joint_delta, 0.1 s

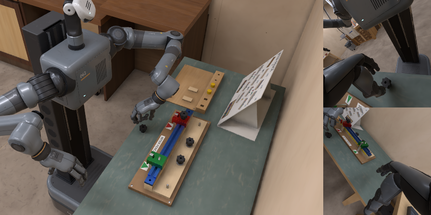R joints -48 63 69 139 103 -78 -9, 339 -421 182, 0 0 -100, 91 42 0, 96, tips 17 -13 122, 29 106 123, 6 107 125, -18 107 121. L joints 59 60 -54 128 115 -77 -59, 363 42 68, 0 0 -100, 71 71 0, 48, tips 17 -14 124, 26 -79 125, 6 -79 125, -13 -40 66. Torso joints 624. Camera 907 -858 1179, -32 64 -70, 86 50 6

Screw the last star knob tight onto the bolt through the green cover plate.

R499498498502498502498500t500500500i500500500m500500500r500500500 L485493472498469521486499t500500500i500500500m500500500r500499499 T502
